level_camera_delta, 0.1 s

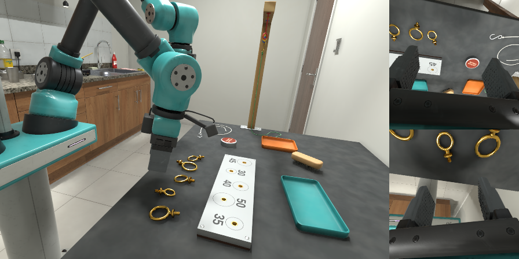R -68 226 448, -18 98 -3, 14 0 -99, 65. L -44 93 735, 0 100 0, 28 0 96, 94. Camera 331, 2 33 95, 100 -6 0

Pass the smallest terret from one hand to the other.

R504523506501498500500 L500500500
